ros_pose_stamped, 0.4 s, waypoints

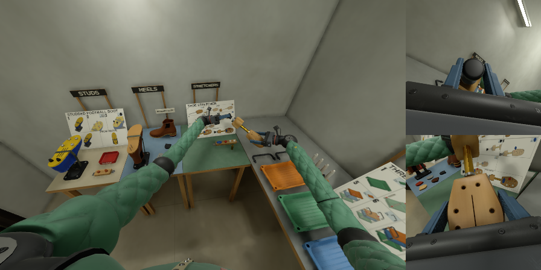R 887 -245 183, 39 88 -27, 92 -40 0, 87. L 977 -59 285, -3 -93 37, -89 20 42, 36. Base. Camera 151 8 823, 74 11 -67, 14 -99 0
right_pose: {position: {x: 0.8866, y: -0.2453, z: 0.1830}, orientation: {x: -0.668, y: -0.436, z: -0.505, w: 0.330}}
right_gripper: {position: 0.0874}
left_pose: {position: {x: 0.9771, y: -0.0589, z: 0.2854}, orientation: {x: 0.472, y: -0.303, z: 0.420, w: 0.713}}
left_gripper: {position: 0.0361}
base: {forward: 0.0000, left: 0.0000, turn_left: 0.000}

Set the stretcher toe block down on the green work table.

right_pose: {position: {x: 0.8879, y: -0.2417, z: 0.1856}, orientation: {x: -0.666, y: -0.434, z: -0.508, w: 0.331}}
right_gripper: {position: 0.0777}
left_pose: {position: {x: 0.9736, y: -0.0656, z: 0.2828}, orientation: {x: 0.473, y: -0.304, z: 0.418, w: 0.714}}
left_gripper: {position: 0.0265}
